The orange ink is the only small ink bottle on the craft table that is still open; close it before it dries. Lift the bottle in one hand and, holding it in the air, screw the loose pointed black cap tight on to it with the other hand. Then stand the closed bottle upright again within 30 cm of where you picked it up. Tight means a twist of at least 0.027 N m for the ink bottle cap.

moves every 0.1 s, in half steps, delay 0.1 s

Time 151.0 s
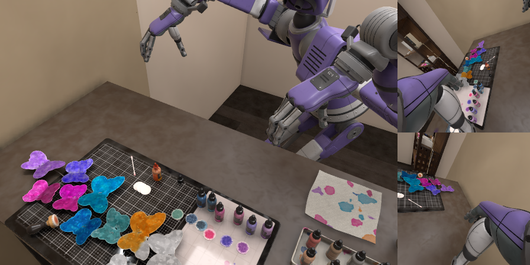C543 R475606455500600500403500476096t515488623i521606624m504606625r487607622e509577534 L552597361500600500597500524096t515512623i521394624m504394625r487393622e626603365

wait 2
Ri501500500r500489501
Ri502500500m501500500r500458494
Rm502500500r502437467
Rm502500500r503449447
Ri501500500r502477457
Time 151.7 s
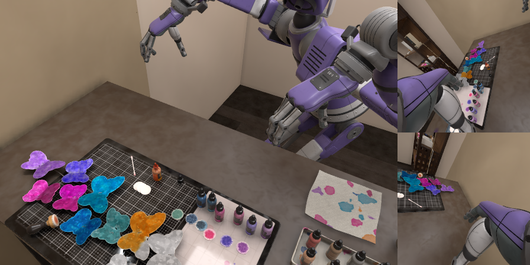C543 R475606455500600500403500476096t515488623i523605624m505606625r488551603e509577534 L552597361500600500597500524096t515512623i521394624m504394625r487393622e626603365

Rr501496479
Rr500499493
Rr500500495
Lm500502500
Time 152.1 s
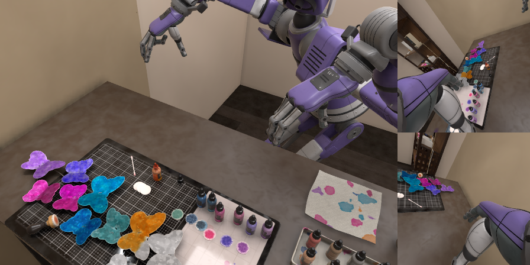C543 R475606455500600500403500476096t515488623i524605624m506606625r490539569e509577534 L552597361500600500597500524096t515512623i521394624m504394625r487393622e626603365

Li498500500m500519499r500511501
Li496500500m500544485r500542494
Li495500500m502555462r502564467
Lm502541456r503551448
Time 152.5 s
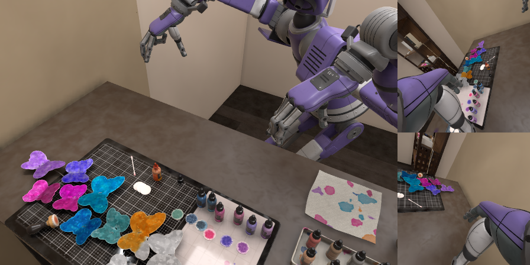C543 R475606455500600500403500476096t515488623i524605624m506606625r490540566e509577534 L552597361500600500597500524092t515512623i519394624m504416623r487409622e626603365

Li498500500m502518469r502524455
Lr501503476
Lm500501493r500500492
Ri500498501
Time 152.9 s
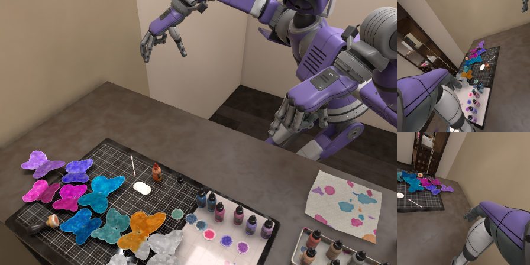C543 R475606455500600500403500476096t515488623i524605624m506606625r490540566e509577534 L552597361500600500597500524072t515512623i516395624m506456579r490460569e626603365

R499504496496500498500t500506501i500491501m500494500 Lr500500498
R499508488488500497500t500511501i500486501m500488500
R496518472479500496500t500511501i500488500m500488500
R494530454471500492500t500512500i500490499m500488500
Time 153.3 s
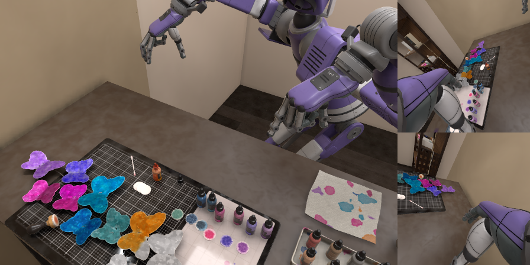C543 R475607454501600496403500476090t515494624i524596626m506600625r490540566e508579535 L552597361500600500597500524072t515512623i516395624m506456575r490460566e626603365

R493538442467500490500t500513500i500490500m500488500
R491540441464500490500t500511500i500495500m500489500
R493538442464500493500t500506500i500496500m500495500
R493540442464500493500i500498500
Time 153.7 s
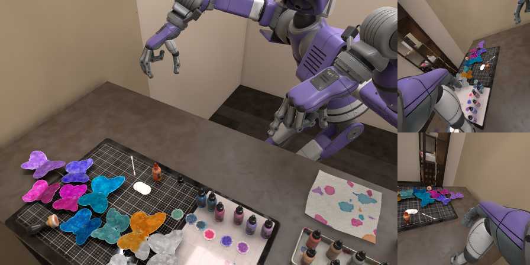C543 R473615440508595470403501476059t515510624i524584625m506584625r490540566e505590533 L552597361500600500597500524072t515512623i516394624m506456575r490460566e626603365

R493540439464500493500t500509500i500494500m500496500r500500498
R493540439465500492500t500502500i500498500m500498500r500500499
R494540441464500490500t500499500i500501500m500499500
R494542441463500491500r500500501
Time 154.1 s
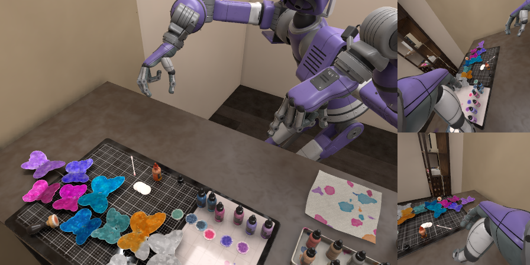C543 R472622428513585449403500476050t515515624i524579625m506581625r490540565e504599531 L552597361500600500597500524072t515512623i516394624m506456575r490460566e626603365

R491542441464502493500
R491542441465500492500
R494546441465500492500
R495548445465502492500
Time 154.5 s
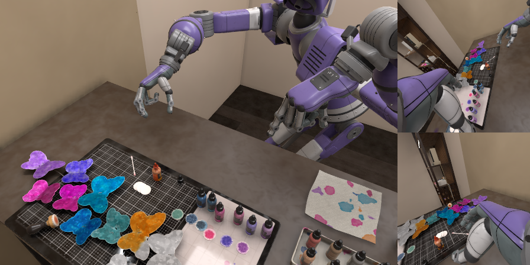C543 R471631414518568429403500476056t515511624i524582625m506582625r490540566e504613526 L552597361500600500597500524072t515512623i516394624m506456575r490460566e626603365

R495554448463502491500
R496560452463500491500
R499562460469500494500
R500560472476502496500
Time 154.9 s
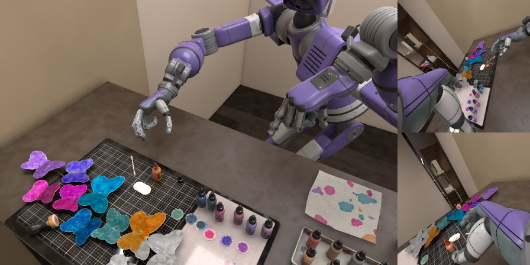C543 R470643401522543412403500475056t515511624i524582625m506582625r490540566e509632518 L552597361500600500597500524072t515512623i516394624m506456575r490460566e626603365

R499546483485502497500
R501532492
R502514496
hold
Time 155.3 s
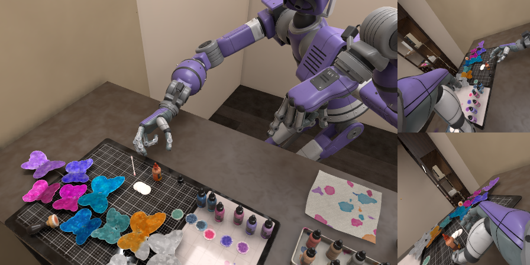C543 R470651397523534409403500476056t515511624i524582625m506582625r490540566e512638516 L552597361500600500597500524072t515512623i516394624m506456575r490460566e626603365

hold
R498502497t500501500i500499500m500499500
R497506474
R499512450t500508500i500497500m500497500r500500499
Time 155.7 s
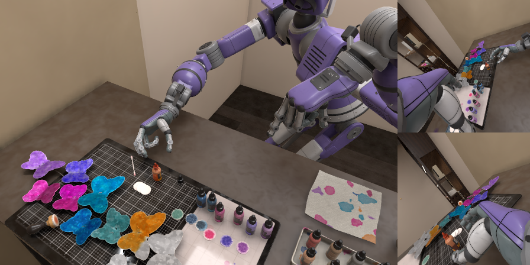C543 R470652397522534409403500476056t515511624i524582625m506582625r490540566e512638515 L552597361500600500597500524072t515512623i516394624m506456575r490460566e626603365

R504518438t500502500i500498500r501500500e514474430
R505520442t500503500r501500500
R503514459t501510499i500494500m500494499r500500499
R503510478t500504500i500495500m500495500r499500500
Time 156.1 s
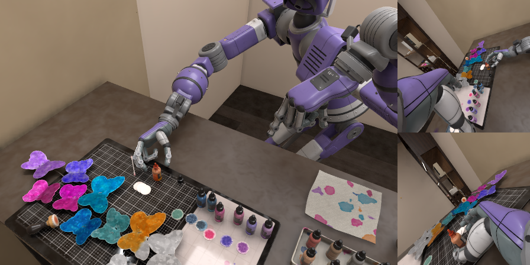C543 R471656384523534409403500476049t515516624i524580625m506579625r491540566e516632499 L552597361500600500597500524072t515512623i516394624m506456575r490460566e626603365

R503506490t500503500i500495500m500496500
Rt500505499i500497499m500497499
Rt501515497i499493499m500493498r500500497
Rt500501500i500499500m500499500r501500500
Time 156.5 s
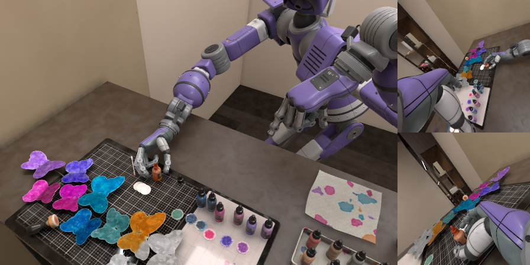C543 R471657382522534409403500476035t516523624i523573625m506573625r490540566e517633498 L552597361500600500597500524072t515512623i516394624m506456575r490460566e626603365

R499500498t499497501i500500501m500500501r500500501
Rt499498502i501497501m500498502r500500502
R500500500m500496501
Rt500504500i500494500m500495500
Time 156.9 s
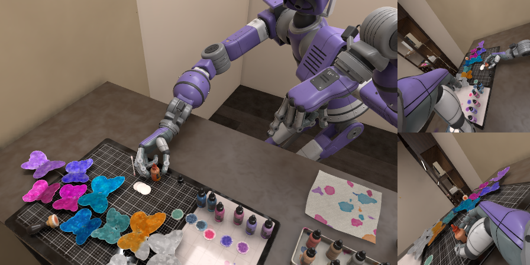C543 R471657382522534409403500476029t515525624i524570626m506570626r490540566e517632498 L552597361500600500597500524072t515512623i516394624m506456575r490460566e626603365

Rt500505500i500494500m500494500
Rt500505500i500494500m500494500
Rt500499500i500494500m500497500
Rt500506498i499497499m500497498
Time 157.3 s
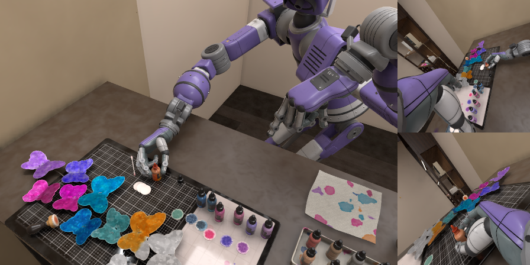C543 R471657382522534409403500476021t515528625i524564626m506565626r490540566e517632498 L552597361500600500597500524072t515512623i516394624m506456575r490460566e626603365

Rt501516495i499493498m500494497r500501498
Rt502526491i498490496m500490495r500500497
Rt503527490i498488495m500489495r500500497
Ri498487495m499488495r500500497
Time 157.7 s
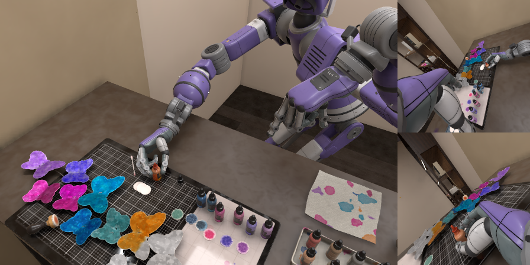C543 R471657382522534409403500476018t515530624i524563626m506564625r490540564e517632498 L552597361500600500597500524072t515512623i516394624m506456575r490460566e626603365

Rr500500497
hold
Rr500501497
hold
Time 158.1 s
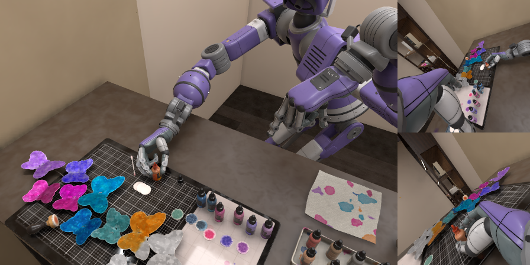C543 R471657382522534409403500476018t515530624i524563625m506564625r490541559e517632498 L552597361500600500597500524072t515512623i516394624m506456575r490460566e626603365

hold
R500492500r500501497 L490506503t500495501i500505501
R501482502500498500500 L475516507t500489501i500511501
R504464505500494500500 L452530513t500488501i500511501
R506452508500488500500 L436538515t500487500i500512500
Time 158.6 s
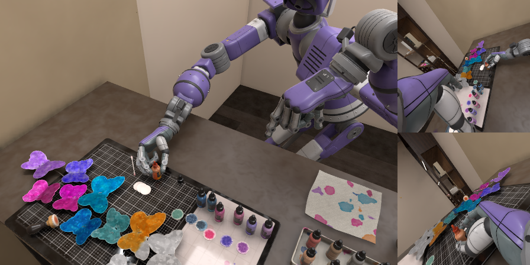C543 R471654382523534409403500475018t515530624i524563625m506564625r490542556e515630499 L548600362500600500597500524060t515505624i516403625m506457575r490460566e624602364

R507458512500484500500 L443534515t500488500i500513500
R513466513501484502500 L457526511t500487500i500513500
R512474516503488500500e487396500 L466522509t500486500i500513500
R509474518503488500500e498396491 L468520508t500488500i500505500
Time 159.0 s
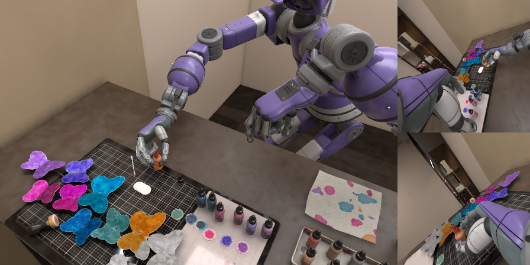C543 R474645384533535412406499465018t515530624i524563625m506564625r490542556e511611501 L537606365500600500597500524037t515489624i516419625m506457575r490460566e619602363

R507472528503486500500e500416500 L461524508t500497500i500505500
R523476543503476500500e493436523 L443534515t500499500i500504500
R536484555503472500500e487450538 L429544520t500502500i500501500
R543492561503470500500e486460547 L422546521t500494499i500506499m500500499
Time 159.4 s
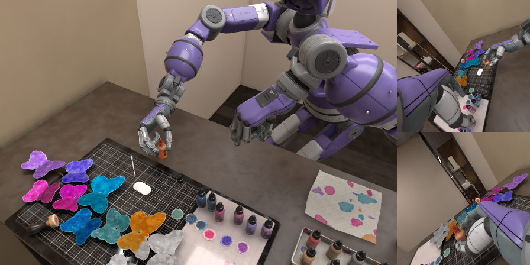C543 R478640392544536418412499453018t515530624i524563625m506564625r490542556e509596506 L526613368501600500597499524026t515482624i516425625m506457575r490460566e612602362

R540496557503468500500e489474544 L424546520t500499500i499500500
R538502551503466500500e492486535 L424548520t500496500i500504500
R531500542503468500500 L424550520t501488498i501512498m500500498r500499498
R521502527503476500500e497498510 L428556519t500499500i500501500m500500501r500499500
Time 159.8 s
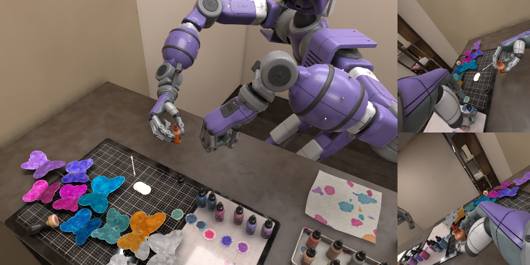C543 R487639404561538430425500434018t515530624i524563625m506564625r490542556e507591513 L509623372501600500597499524022t515479624i515428625m506457574r490460566e600601362

R513502513501484502500 L436562515i499496501r500500501
R505500506 L442568513t499507501
L449572513
L459568509
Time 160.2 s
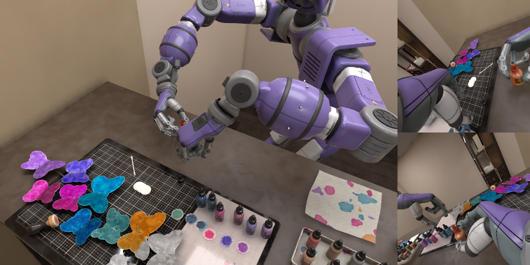C543 R489639407567539437431500427018t515530624i524563625m506564625r490542556e507592514 L496637375501600500597499524022t515479624i515427626m506457575r490460566e589604363

L471556508
L481540505e488476501
L491522502e497458500
L497504500e500478500
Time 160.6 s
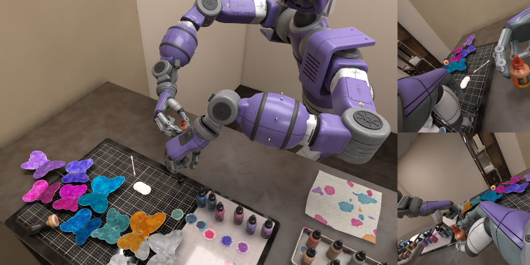C543 R489639407567539437432500427018t515530624i524563625m506564625r490542556e507592514 L490648377500600500597500524023t515480624i515427626m506457575r490460566e586601364

Le500494500
hold
hold
L498520504t500495500i500505499
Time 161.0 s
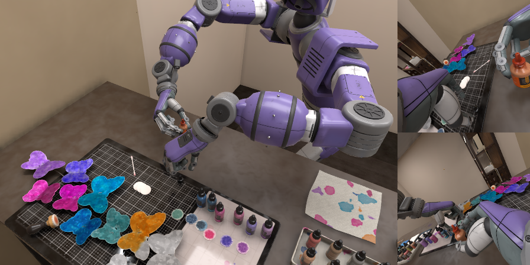C543 R489639407567539437431500427018t515530624i524563625m506564625r490542556e507592514 L489649377500600500597500524023t515480624i515427626m506457575r490460566e586600364

L495536507i500506499m500500499r500500499e493500501
L494544505t500498500i500503500r500500499e493500501
L496542501t500499500i500501500
L500532500t501494499i501505499m500500499r500500499
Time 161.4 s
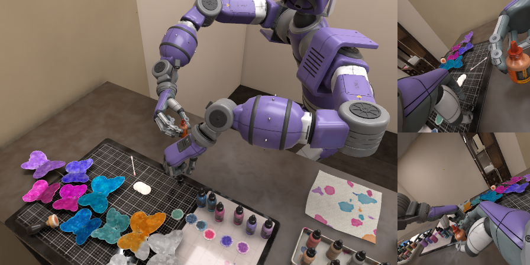C543 R489639407567539437432500427018t515530624i524563625m506564625r490542556e507593514 L488656378500600500597500524017t515476624i515431625m506457574r490460566e585601364

L500518500t500499500i500502500m500500501r500500501
L500508500t500496499i500505499m500500499r500500499
Lt499502501i499498501m500500501r500500501
hold
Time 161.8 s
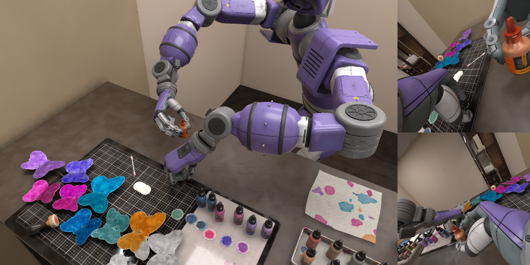C543 R489639407567539437431500427018t515530624i524563625m506564625r490542556e507592514 L488660378500600500597500524013t515473624i516433625m506457574r490460566e584602364

hold
L500502500t500497500i500503500
L498504501t500493500i500506500
Li500506500
Lt500495500i500507500
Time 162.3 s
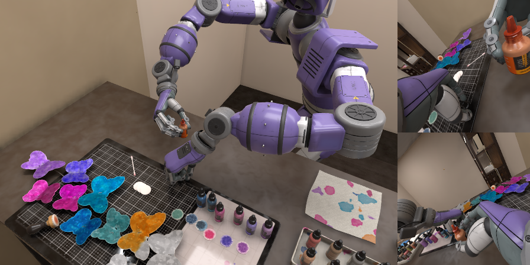C543 R489639407567539437431500427018t515530624i524563625m506564625r490542556e507592514 L488660378500600500597500524009t515470625i515435626m506457574r490460566e584602364

Rt502525491r500501500 Lt500495500i501507500
Lt500495500i501508500
Lt501495498i501506498
Lt501491497i502510496m500500497r500500497
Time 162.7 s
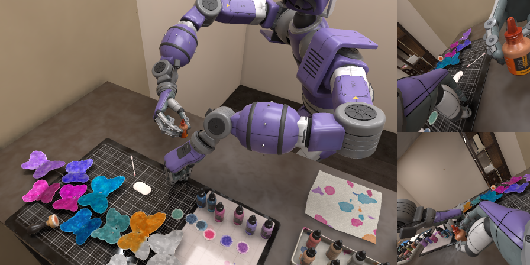C543 R489639407567539437431500427018t515530624i524563625m506564625r490543556e507592514 L488660378500600500597500524005t515468625i515439627m506457574r490460566e584602364

hold
L503500500t501488497i502511497m500500497r500500497
L503494500t501489497m500500497r500500497
L500486500m500500497
